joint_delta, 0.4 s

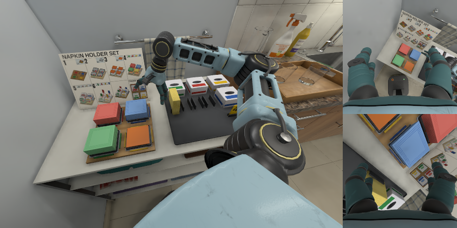R joints 98 69 -86 109 96 -80 16, 500 -267 160, 27 21 -94, 87 37 33, 112, tips 18 -72 128, 19 72 128, -19 72 127, -19 -71 128. L joints 164 -6 -122 31 -41 101 -57, 445 30 610, 64 -7 -77, -4 -100 6, 112, tips 19 66 131, 19 -66 131, -19 -66 131, -19 66 131. Torso joints 605. Base. Head -41 49. Camera 112 -53 503, 49 -43 -75, -66 -75 0

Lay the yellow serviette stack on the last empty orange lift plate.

R474598529456639531498500t500500500i500500500m500500500r500500500 B500500500
